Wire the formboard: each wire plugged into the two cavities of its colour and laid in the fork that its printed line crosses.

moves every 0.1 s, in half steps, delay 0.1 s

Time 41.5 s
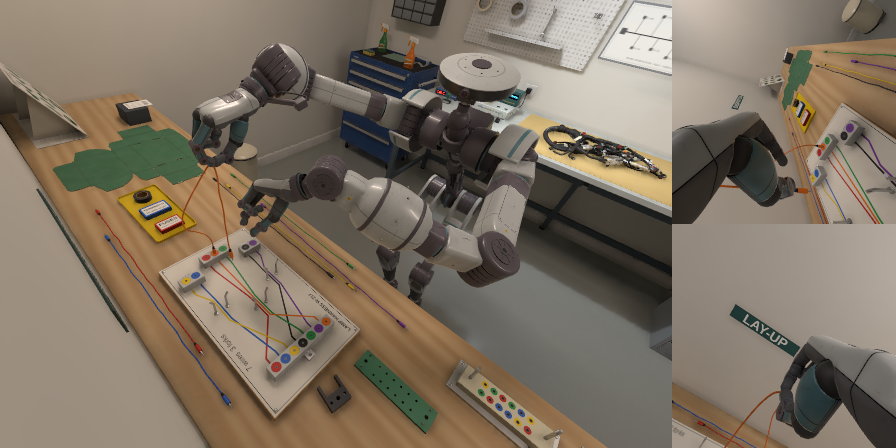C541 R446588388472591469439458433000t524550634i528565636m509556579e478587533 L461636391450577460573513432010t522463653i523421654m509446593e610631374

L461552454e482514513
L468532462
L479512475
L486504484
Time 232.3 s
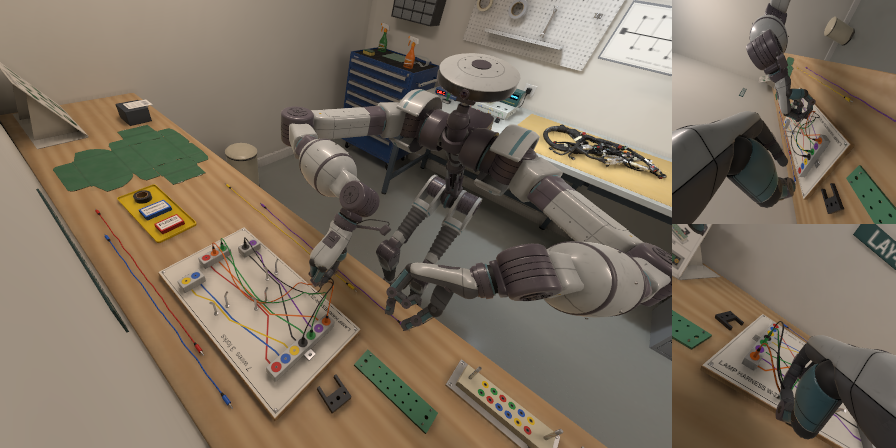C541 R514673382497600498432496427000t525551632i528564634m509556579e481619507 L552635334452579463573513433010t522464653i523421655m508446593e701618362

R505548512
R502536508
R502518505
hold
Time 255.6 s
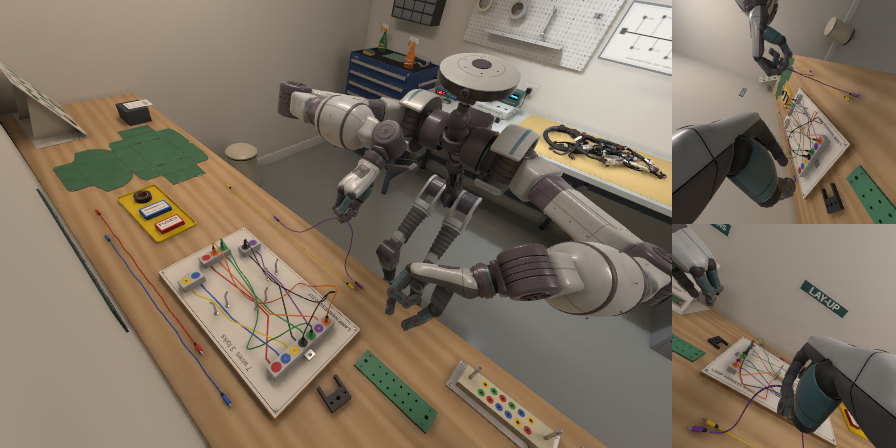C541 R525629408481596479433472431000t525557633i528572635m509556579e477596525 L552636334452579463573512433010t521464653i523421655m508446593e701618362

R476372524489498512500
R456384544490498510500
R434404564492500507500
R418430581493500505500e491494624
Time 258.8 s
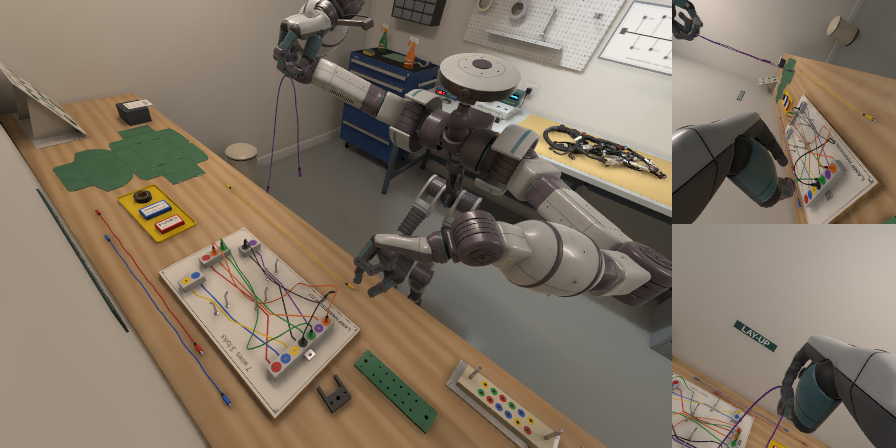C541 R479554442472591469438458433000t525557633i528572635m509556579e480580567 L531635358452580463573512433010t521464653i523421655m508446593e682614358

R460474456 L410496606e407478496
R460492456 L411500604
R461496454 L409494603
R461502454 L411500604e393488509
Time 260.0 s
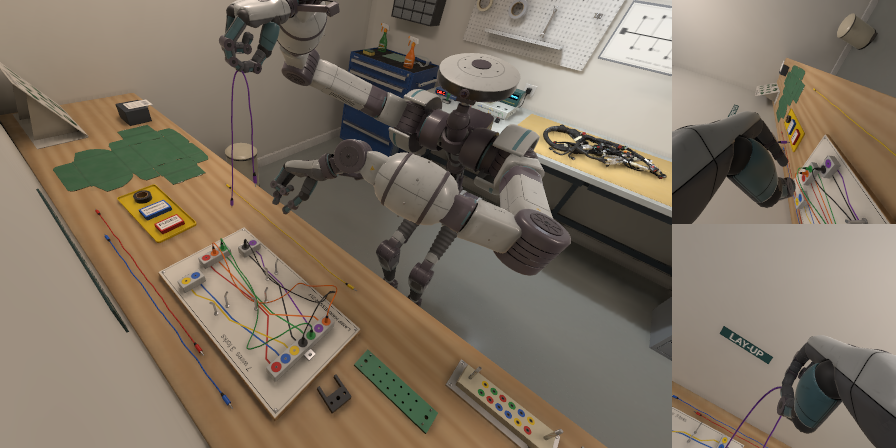C541 R458550419472591469438458433000t525557633i528572635m509556579e479577548 L476633421452580463573512433010t521464653i523421655m508446593e616605371

L458500548
L471498532
L482500522
L491498509
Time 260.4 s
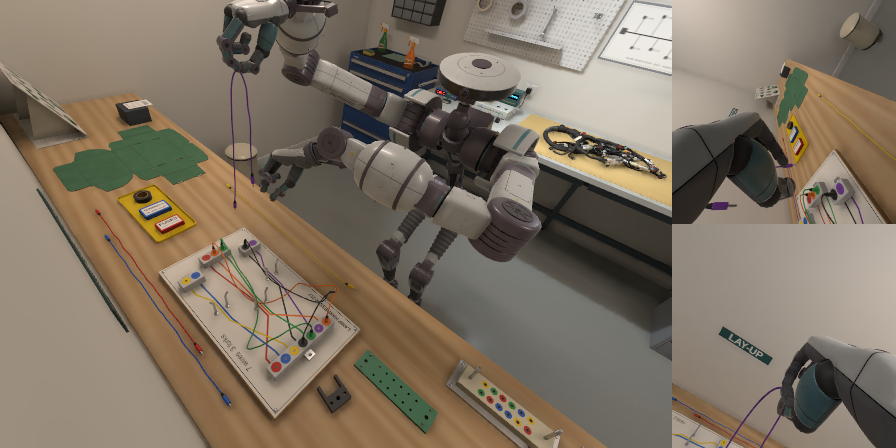C541 R458550419471591469438458433000t525557633i528572635m509556579e479577548 L467633431452580463573512433010t521464653i523421655m508446593e608604376

hold
hold
hold
hold
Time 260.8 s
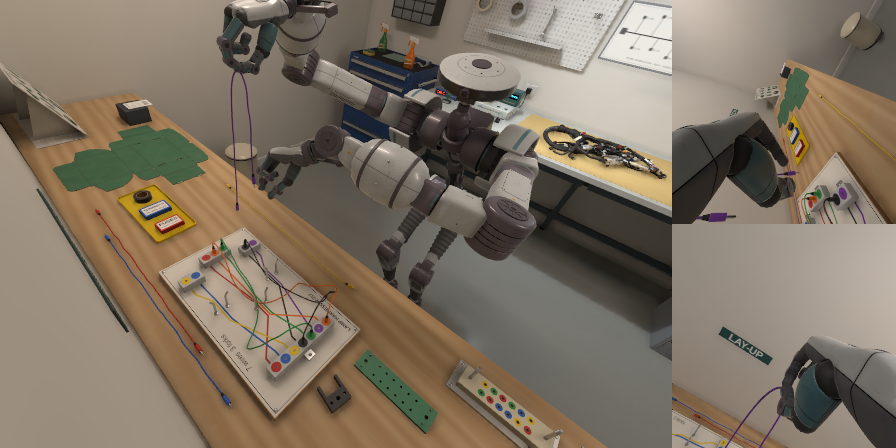C541 R458550419471591469438458433000t525557633i528572635m509556579e479577548 L467633431452580463573513432010t521464653i523421655m508446593e608604376

hold
hold
hold
hold
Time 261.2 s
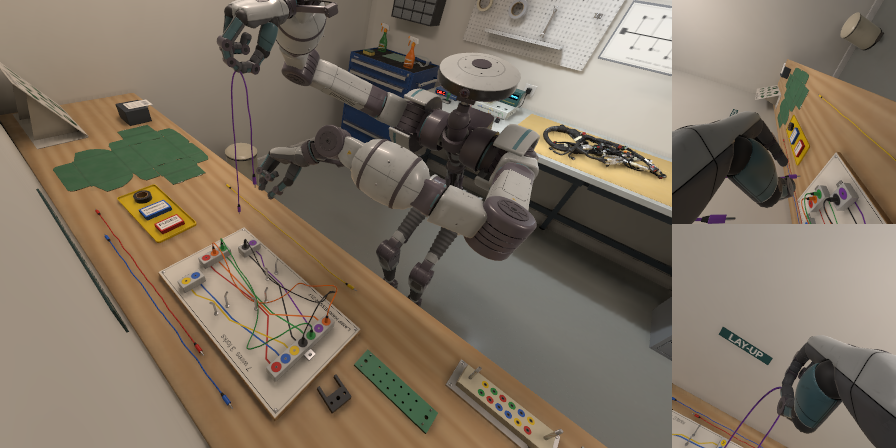C541 R458550419471591469438458433000t525557633i528572635m509556579e479577548 L467633431452580463573513432010t521464653i523421655m508446593e608604376

hold
hold
hold
hold
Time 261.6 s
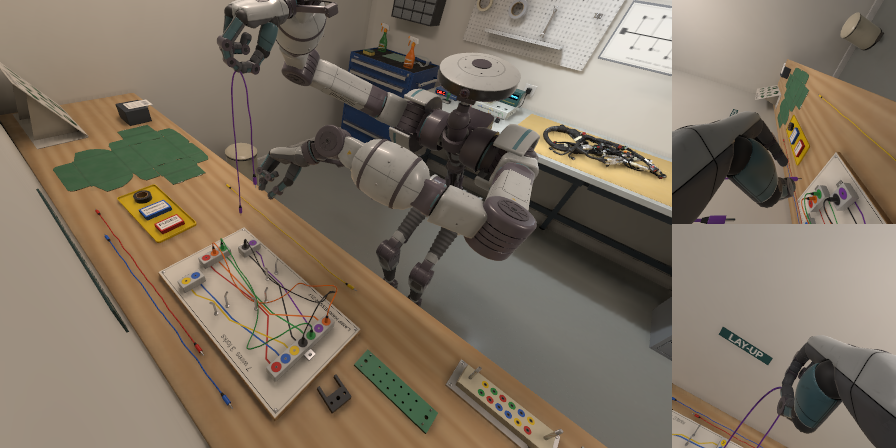C541 R458550419471591469438458433000t525557633i528572635m509556579e479577548 L467633431452580463573513432010t521464653i523421655m508446593e608604376

hold
hold
hold
hold
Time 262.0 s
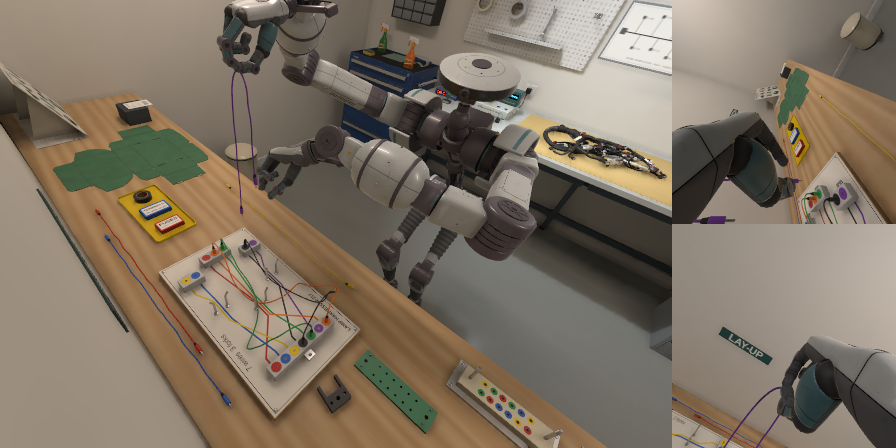C541 R458550419471591469438458433000t525557633i528572635m509556579e479577548 L467633431452580463573513432010t521464653i523421655m508446593e608604376

hold
hold
hold
hold
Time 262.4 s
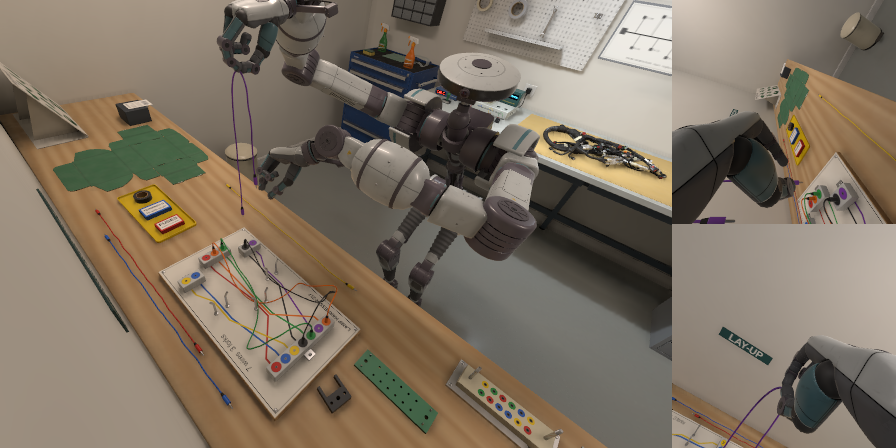C541 R458550419471591469438458433000t525557633i528572635m509556579e479577548 L467633431452580463573513432010t521464653i523421655m508446593e608604376

hold
hold
hold
hold
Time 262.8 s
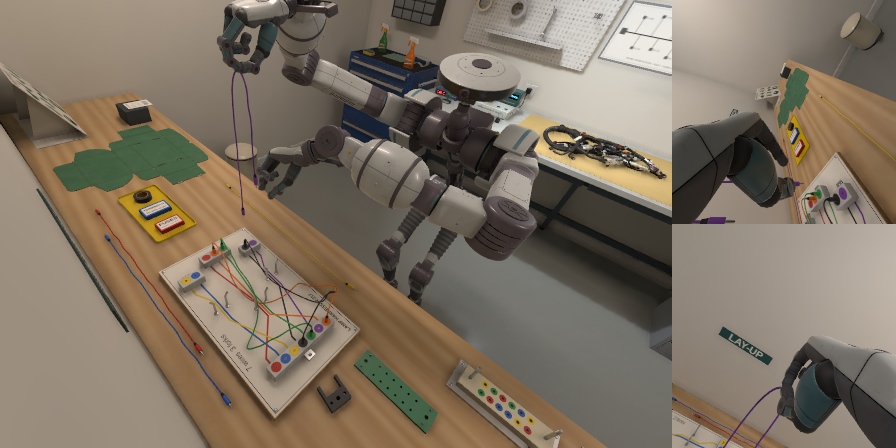C541 R458550419471591469438458433000t525557633i528572635m509556579e479577548 L467633431452580463573513432010t521464653i523421655m508446593e608604376

hold
hold
L491486500
L480472499
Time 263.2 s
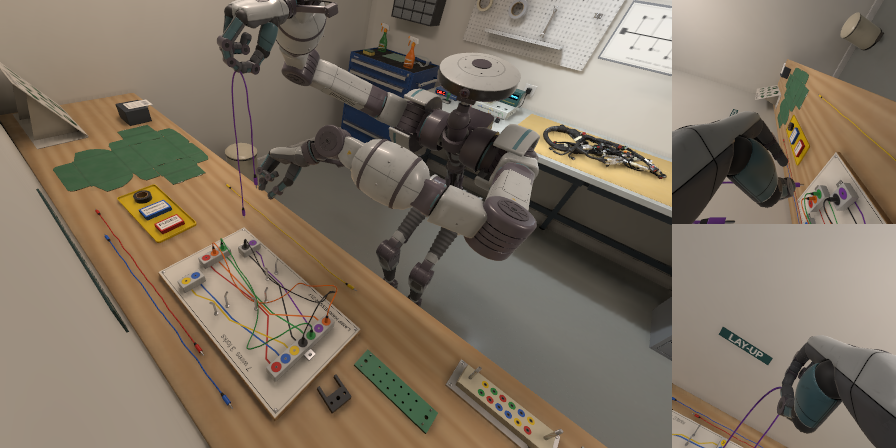C541 R458550419471591469438458433000t525557633i528572635m509556579e479577548 L467633431452580463573513432010t521464653i523421655m508446593e607604376

L477464501
L479470500
L488482501
hold
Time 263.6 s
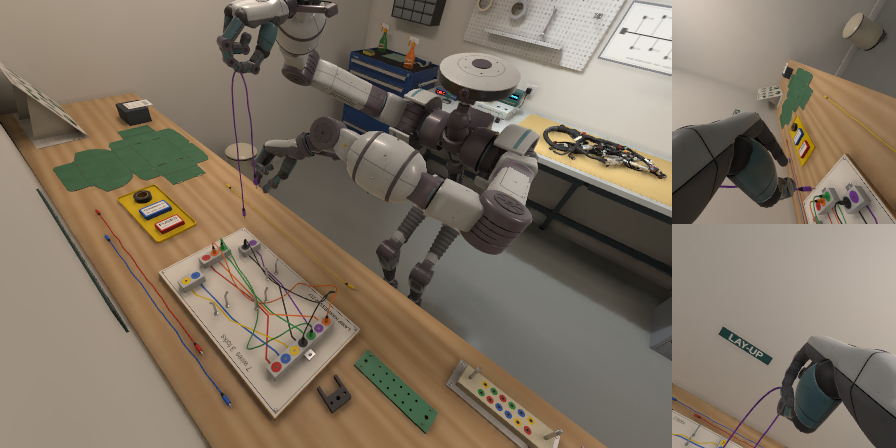C541 R458550419471591469438458433000t525557633i528572635m509556579e479577548 L462627431452580463573512432010t521464653i523421655m508446593e604601379

hold
hold
L500500500
hold
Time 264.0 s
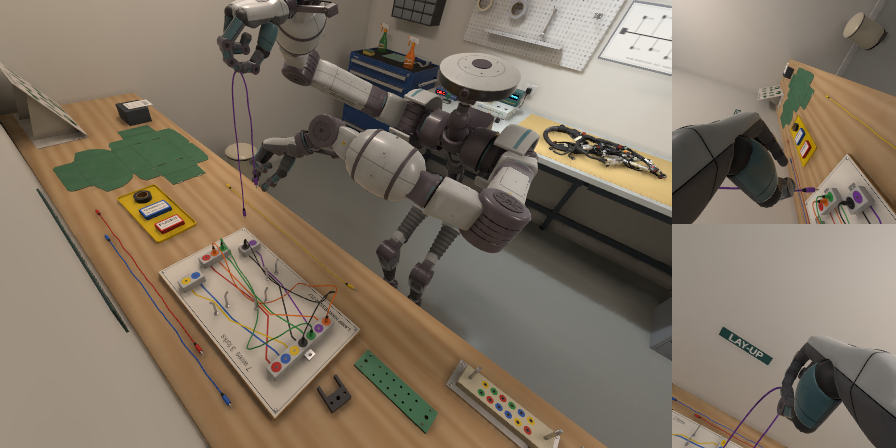C541 R458550419471591469438458433000t525557633i528572635m509556579e479577548 L462626431452580463573513432010t521464653i523421655m508446593e604601378

hold
L496514495
L490532490e495510502
L477562479e493528501
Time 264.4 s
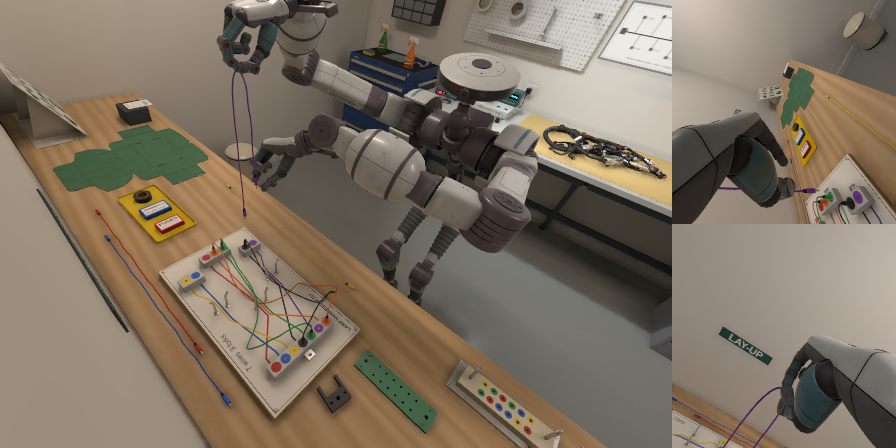C541 R458550419471591469438458433000t525557633i528572635m509556579e479577548 L462628431452580463573513432010t521464653i523421655m508446593e604602378

L467578469e490542502
L465572463
L467544464
L476518473
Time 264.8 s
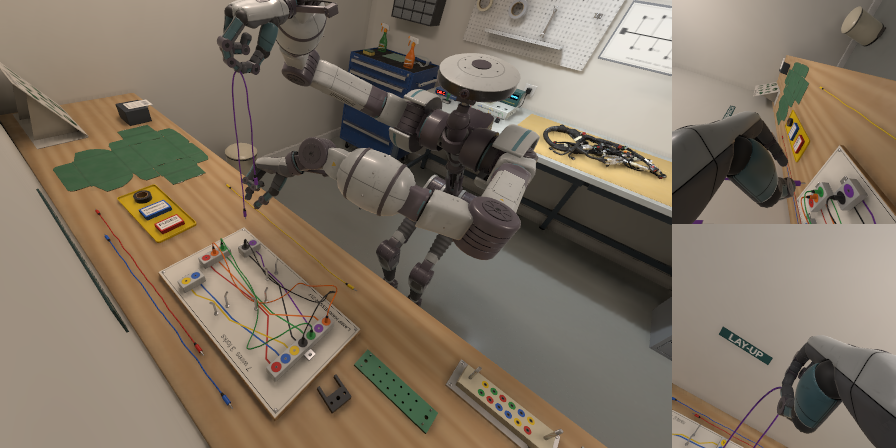C541 R458550419472591469438458433000t525557633i528572635m509556579e479577548 L455642425452580463573512432010t521464653i523421655m508446593e601610379

L485506485
L491496491
L492500494t500499500i500503499
L495500493t500496501i501506500
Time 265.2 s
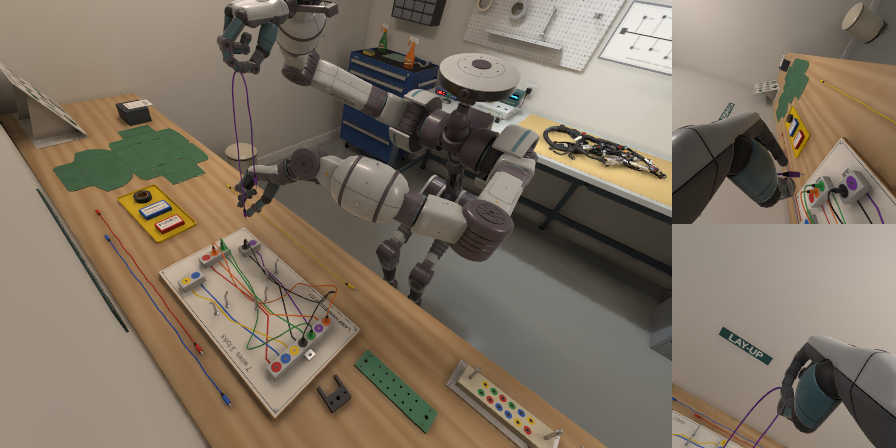C541 R458550419471591469438458433000t525557633i528572635m509556579e479577548 L452643421452580463573513432010t521464653i523421655m508446593e600611380

L496500495t500496500
Lt500496500i500503500
Lt500495500i500505500
Li501506500
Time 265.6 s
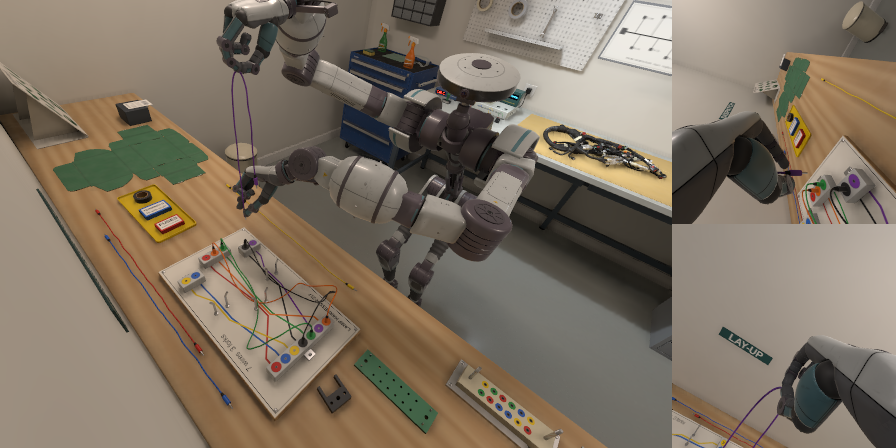C541 R458550419471591469438458433000t525557633i528572635m509556579e479577548 L451643420452580463573513432003t522460653i524426655m508446593e600611380

Lt500496500i501506500
Lt500495500i501507500
Lt499497500
Lt500494498i501507498m500500499
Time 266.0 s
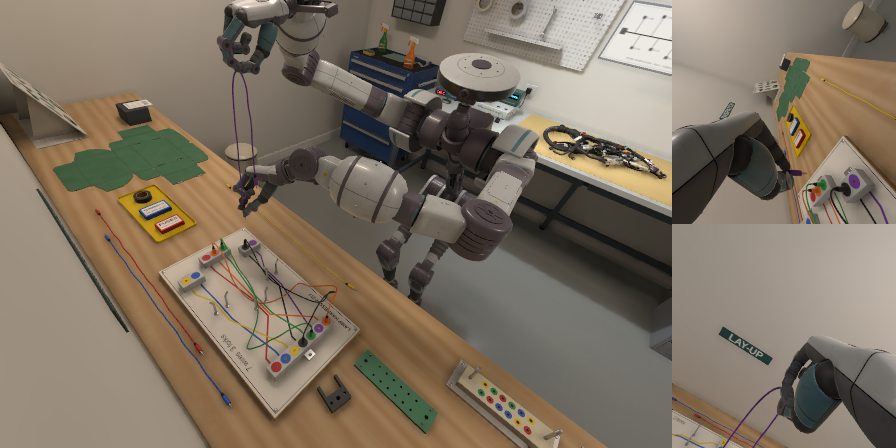C541 R458550419471591469438458433000t525557633i528572635m509556579e479577548 L451643421452580463573513432000t522456654i525432656m508446593e600611380

Lt501487496i502513496m500501496
Lt502482494i503518494
Lm500500496
Lm500500496
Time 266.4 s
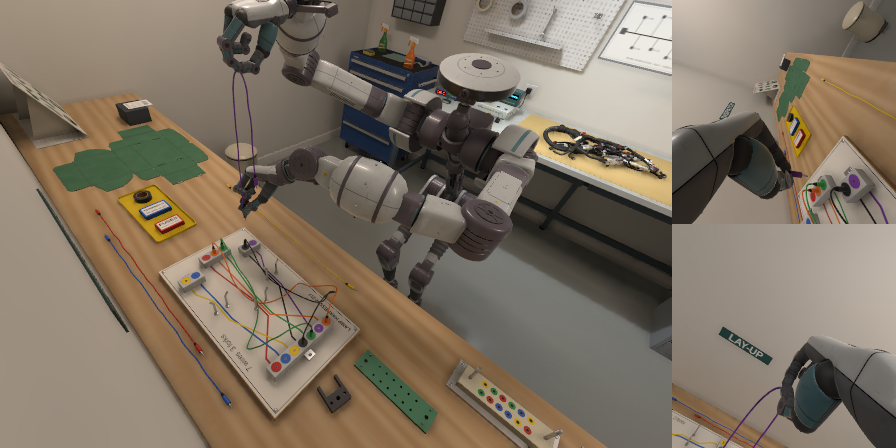C541 R458550419471591469438458433000t525557633i528572635m509556579e479577548 L451643421452580463573513432000t521455653i525434655m508446589e600611380

Li502517494m500500496
Lt502482494m500500496
hold
Lt503481494m500500496
